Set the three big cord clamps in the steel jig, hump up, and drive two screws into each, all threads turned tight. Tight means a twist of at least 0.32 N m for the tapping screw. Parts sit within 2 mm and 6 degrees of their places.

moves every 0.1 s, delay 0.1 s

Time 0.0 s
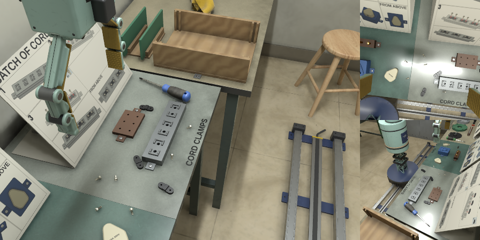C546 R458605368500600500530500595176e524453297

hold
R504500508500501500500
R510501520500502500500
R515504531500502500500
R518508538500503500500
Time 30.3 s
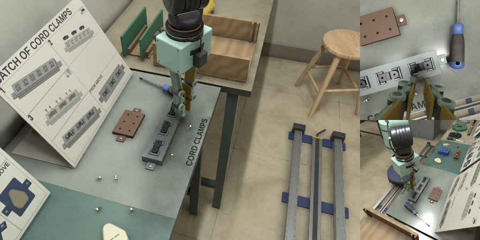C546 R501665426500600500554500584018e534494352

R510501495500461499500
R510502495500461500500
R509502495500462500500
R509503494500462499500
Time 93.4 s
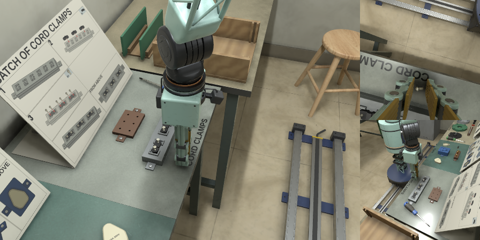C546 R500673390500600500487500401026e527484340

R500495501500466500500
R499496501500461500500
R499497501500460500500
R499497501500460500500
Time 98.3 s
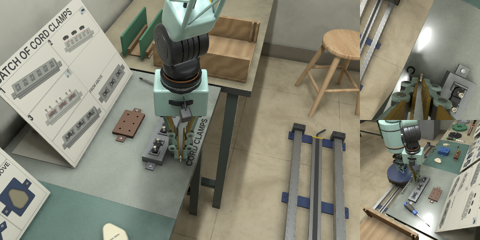C546 R498676395500600500400500500008e525488343

hold
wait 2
R500498500
R500494501500502500500
R500488503500513502500
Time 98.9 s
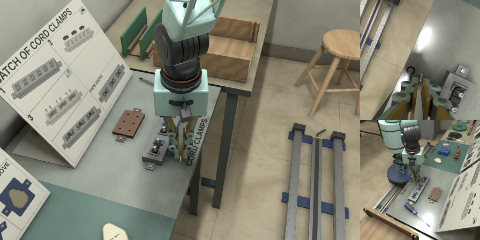C546 R498676395500600500400500500008e526488343

R500484505499525504500
R500486507497535505500
R500489509495542506500
R500492510494545507500
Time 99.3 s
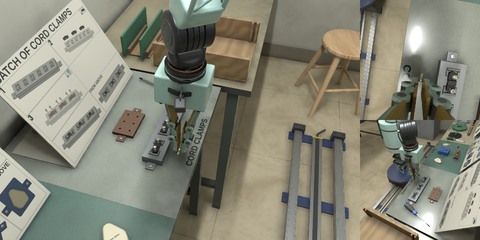C546 R498670397495600500406496535008e530485342

R500492509494544507500
R500494508493544506500
R500495508491543506500
R500496509490543506500
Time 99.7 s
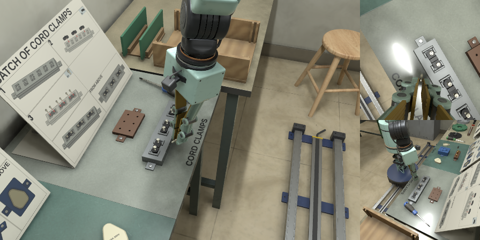C546 R498666401484599497458496591008e538484345

R501496510489543506500
R500495509487542507500
R500496509486541507500
R500497509485540507500
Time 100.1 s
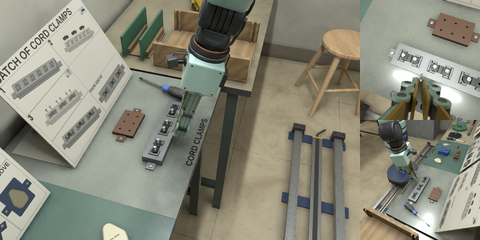C546 R498664405472596493522513597008e545485349

R501497510484539507500
R501497510482538507500
R500497511481537507500
R500498511480535508500
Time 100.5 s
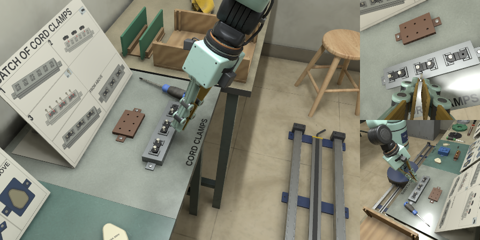C546 R498663410459590490569538561008e552489355

R501497511479533509500
R501498512477532509500
R500499512476530510500
R500499513475528510500
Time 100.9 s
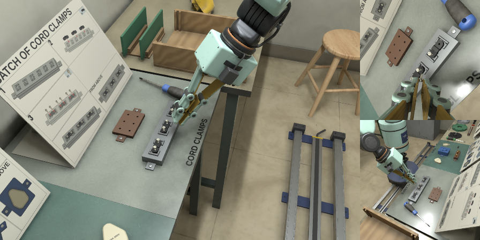C546 R498662414445583487582556512008e559494360

R500499513474526511500
R500500514474523511500
R500500514473521511500
R500500514472520512500
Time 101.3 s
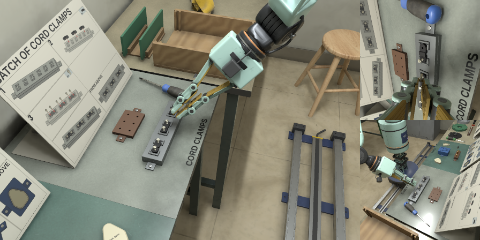C546 R498661421427566482565559451008e569509371

R500501515472518512500
R499502517472516512500
R498503518471515512500
R498504518469513512500
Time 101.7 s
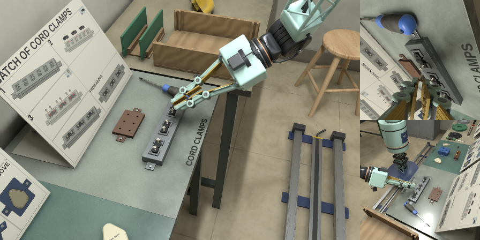C546 R498661428413545479540537416008e577528381

R498506518470511511500
R499509515476508509500
R499509509483506507500
R499506504491504504500
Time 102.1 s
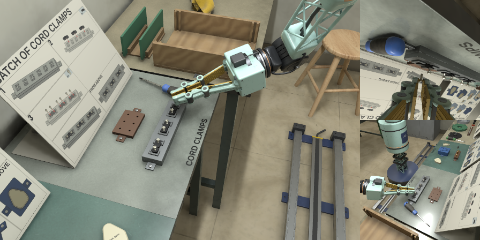C546 R498663435406525477525503403008e580548387

R499503500
hold
hold
R500504501502500500500
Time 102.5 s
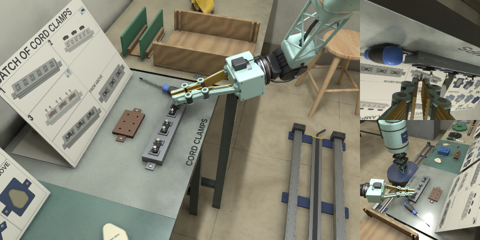C546 R497664436405521478522499402008e580549388

R499507502503500500500
R499507501
R500505500
R501504500
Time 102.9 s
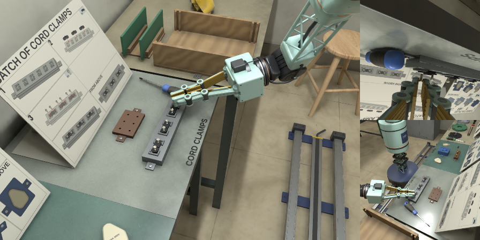C546 R497667436405522479522502403008e580551388

R500503500
hold
R500501499
hold
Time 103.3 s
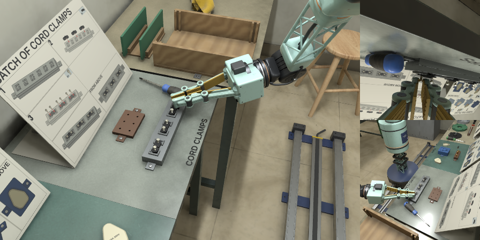C546 R497668436405522479522502402008e580552388

hold
R500501500500500500510
hold
hold
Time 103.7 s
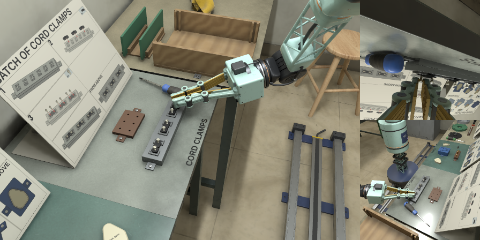C546 R497668436405521479522502402008e580552388

hold
hold
hold
R500495500500500500526
R500490501
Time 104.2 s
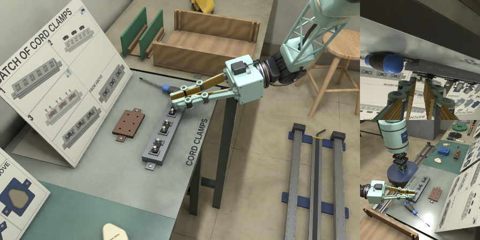C546 R497668436405521479522502402018e580551388

R499489505501505497500
R499492510502511494500
R500493513502516493500
R500497516501519491500
